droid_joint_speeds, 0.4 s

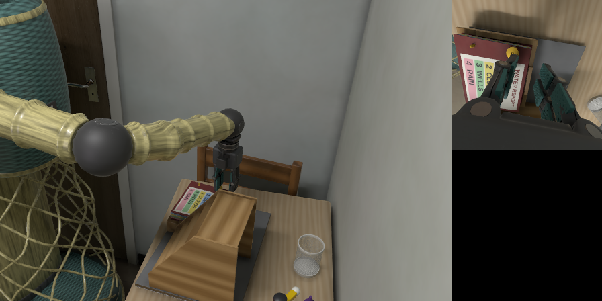R joints 91 1 72 89 91 72 -5, 644 265 133, 0 0 -100, 100 6 0, 39. Torso joints 726. Camera 1123 -711 974, -37 75 -55, 88 47 5

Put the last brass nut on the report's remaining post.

[-0.02, 0.11, -0.01, -0.23, 0.05, 0.00, -1.90, 0.65, 0.000]
